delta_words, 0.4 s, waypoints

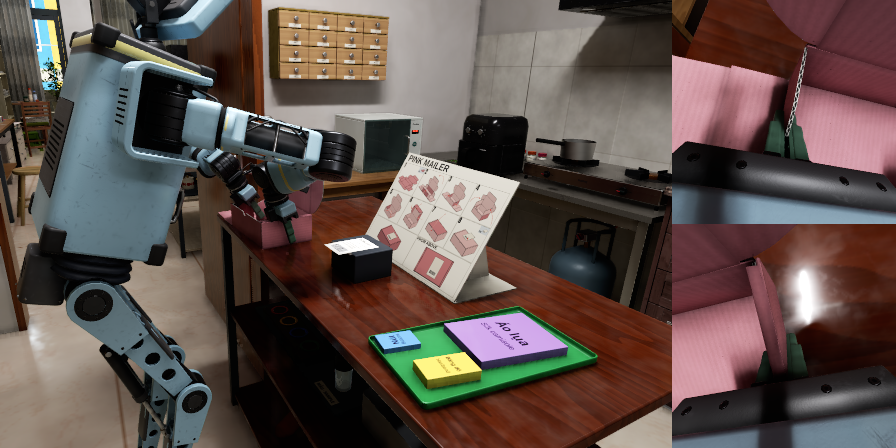R -125 460 1275, 26 96 15, 53 -1 -84, 9. L -246 454 1481, 46 84 29, 54 0 -84, 2. Base. Camera 481, 1 31 95, 100 -2 0

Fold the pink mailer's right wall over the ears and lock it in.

R left 1 down 13 tipaway 3 tipright 4 open 15 L right 1 down 5 tipaway 0 close 2 B500500500
